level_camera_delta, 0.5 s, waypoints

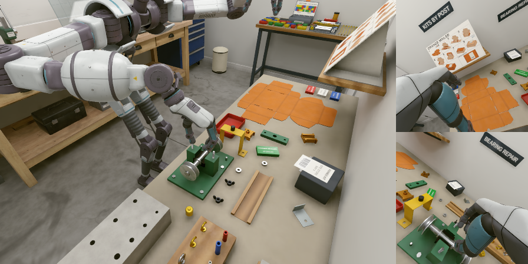R 7 495 564, 2 100 0, 90 -1 -43, 32, tips 22 31 153, 34 83 155, 9 83 155. L 293 194 1154, 0 100 -1, -91 0 42, 119, tips 22 14 152, 30 -130 154, 6 -130 154. Base. Camera 656, 0 63 78, 100 0 0

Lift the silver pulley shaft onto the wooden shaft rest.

R478523477500516501501t500500500i500502500m500501500 L500500500 B500500500
